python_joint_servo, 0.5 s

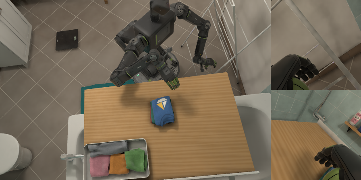R joints 116 67 -72 120 80 -93 61, 435 -276 1002, 22 7 -97, 97 -15 21, 80, tips 15 -1 124, 21 94 126, 4 94 125, -12 95 122, -27 95 107. L joints 42 35 -95 81 4 -83 132, 448 295 398, 15 18 -97, -60 -77 -24, 55, tips 15 -12 125, 21 -82 126, 4 -82 125, -12 -82 122, -28 -84 109. Torso joints 189. Base. Camera 758 -744 2248, -34 19 -92, 70 70 -11
right.servo_j([2.026, 1.173, -1.249, 2.096, 1.389, -1.631, 1.057])
right.gripper.move(0.080)
right.move_thumb(0.015, -0.001, 0.124)
right.move_index(0.021, 0.094, 0.126)
right.move_middle(0.004, 0.094, 0.125)
right.move_ring(-0.012, 0.095, 0.122)
right.move_little(-0.027, 0.095, 0.107)
left.servo_j([0.725, 0.606, -1.665, 1.406, 0.062, -1.451, 2.298])
left.gripper.move(0.055)
left.move_thumb(0.015, -0.012, 0.125)
left.move_index(0.021, -0.082, 0.126)
left.move_middle(0.004, -0.082, 0.125)
left.move_ring(-0.012, -0.082, 0.122)
left.move_little(-0.028, -0.084, 0.109)
torso.move(0.189)
base.move(0.000, 0.000, 0.000)

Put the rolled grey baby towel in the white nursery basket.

right.servo_j([2.027, 1.172, -1.249, 2.094, 1.390, -1.631, 1.057])
right.move_middle(0.004, 0.095, 0.125)
right.move_little(-0.028, 0.096, 0.107)
left.servo_j([0.703, 0.544, -1.689, 1.245, 0.053, -1.350, 2.330])
left.gripper.move(0.056)
left.move_thumb(0.015, -0.011, 0.125)
